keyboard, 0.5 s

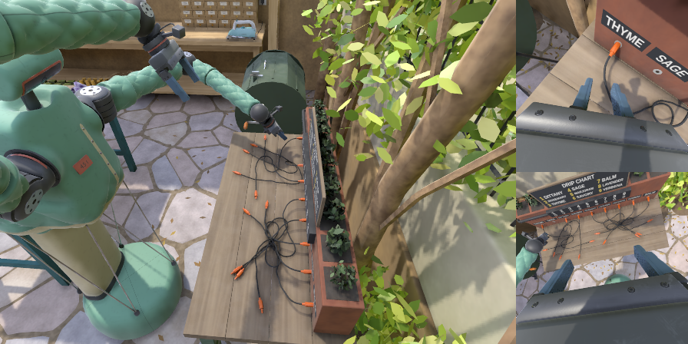R -200 379 771, 50 86 -4, -8 0 -100, 110. L 125 886 1234, 60 78 19, 31 0 -95, 34. Base. Camera 1761, -1 68 73, 100 1 0

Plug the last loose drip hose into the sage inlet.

R> d1 L> a85 f6 s29 k2 q40 j2
